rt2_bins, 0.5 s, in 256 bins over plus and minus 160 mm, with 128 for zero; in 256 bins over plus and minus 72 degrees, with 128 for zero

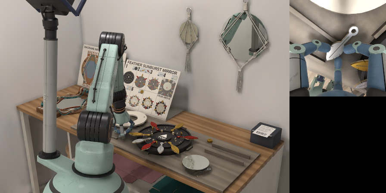R 399 264 21, 17 1 -99, 17 -98 2, 30, tips 0 -25 133, 18 12 132, -18 12 132. Base. Camera -857 -932 950, 71 59 -38, 64 -77 -2

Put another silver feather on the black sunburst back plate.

0 125 108 183 128 129 134 229 128 128 128 128 128 128 128 128 128 128 128 128
